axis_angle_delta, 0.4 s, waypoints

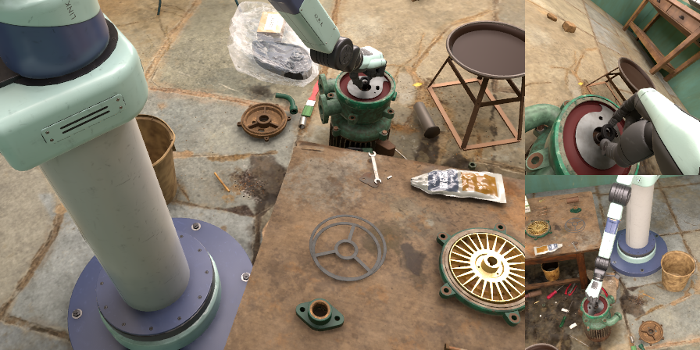R 713 75 320, 20 2 -98, 98 10 20, 12, tips 15 29 124, 15 66 126, 7 45 65, -10 42 58, -22 41 53. Camera -54 -648 1187, 32 55 -77, 82 -57 -6

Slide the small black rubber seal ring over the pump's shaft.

position: -0.1 -0.1 -0.1; rotation: -0.68 0.14 -0.72 0.1; gripper: 0.0; thumb: 0.0 0.5 -0.1; index: 0.0 -0.6 -0.1; middle: 0.0 0.0 -0.1; ring: 0.0 0.0 0.0; little: 0.0 0.0 0.0
